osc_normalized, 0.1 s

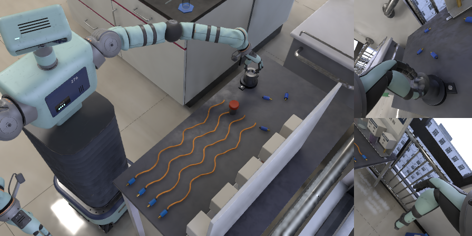R 394 -385 1080, 0 0 -100, 100 0 0, 81, tips 13 -10 103, 18 89 104, 3 90 105. L 502 713 887, 0 1 -100, -89 -46 0, 35, tips 12 -15 105, 20 -63 106, 6 -63 106. Base. Camera 866 -354 2042, -34 45 -83, 79 61 0

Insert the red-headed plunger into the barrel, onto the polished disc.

[0.000, 0.000, 0.000, 0.000, 0.000, 0.000, -1.00, 0.000, 0.000, 0.000, 0.000, 0.000, 0.000, 0.000, 0.000, 0.000, 0.000, 0.000, 0.000, 0.000, 0.000, 0.000, 0.01, 0.000, 0.000, 0.000, 0.000, 0.000, 0.000, 0.000, 0.000, 0.000, 0.000, 0.000, 0.000]
